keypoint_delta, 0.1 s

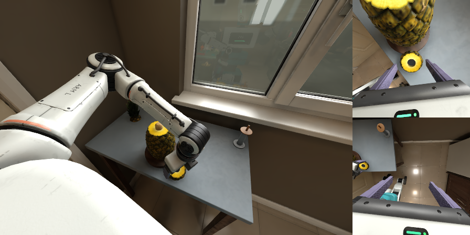R 417 110 44, 0 100 0, 84 0 -54, 128. L 5 476 244, -16 97 20, 80 0 61, 101. Base. Head 33 40. Camera 523, 0 64 77, 100 0 0

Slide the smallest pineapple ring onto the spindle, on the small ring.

L499504501500500500500500500
